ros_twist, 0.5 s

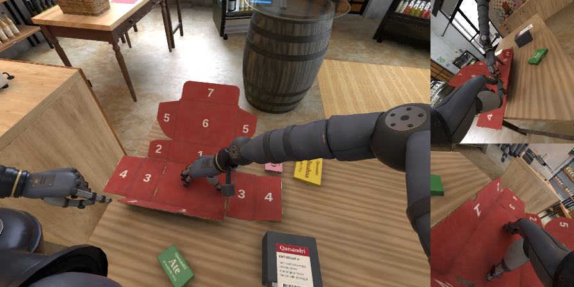R 418 177 817, -1 2 -100, -14 99 2, 96, tips 15 -13 123, 21 106 124, 4 107 125, -12 107 122, -29 105 102. L 229 423 901, 14 -20 -97, -55 80 -24, 0, tips 33 -78 95, 28 -106 124, 5 -40 64, -10 -37 59, -22 -37 55. Base. Head 20 50. Camera 122 26 1423, 60 22 -77, 34 -94 0

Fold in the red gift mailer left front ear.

right_twist: {linear: {x: 0.000, y: 0.000, z: -0.028}, angular: {x: 0.00, y: 0.00, z: 0.01}}
right_gripper: {position: 0.096}
right_thumb: {thumb_x: -0.002, thumb_y: 0.000, thumb_z: -0.001}
right_index: {index_x: 0.000, index_y: 0.000, index_z: 0.000}
right_middle: {middle_x: 0.000, middle_y: 0.000, middle_z: 0.000}
right_ring: {ring_x: 0.000, ring_y: 0.000, ring_z: 0.000}
right_little: {little_x: 0.000, little_y: 0.000, little_z: 0.000}
left_twist: {linear: {x: 0.070, y: 0.003, z: -0.123}, angular: {x: -0.01, y: 0.02, z: 0.00}}
left_gripper: {position: 0.000}
left_thumb: {thumb_x: 0.000, thumb_y: 0.000, thumb_z: 0.000}
left_index: {index_x: 0.000, index_y: 0.000, index_z: 0.000}
left_middle: {middle_x: 0.000, middle_y: 0.000, middle_z: 0.000}
left_ring: {ring_x: 0.000, ring_y: 0.000, ring_z: 0.000}
left_little: {little_x: 0.000, little_y: 0.000, little_z: 0.000}
cmd_vel: {linear: {x: 0.000, y: 0.000}, angular: {z: 0.000}}
head: {pan: 0.00, tilt: 0.00}
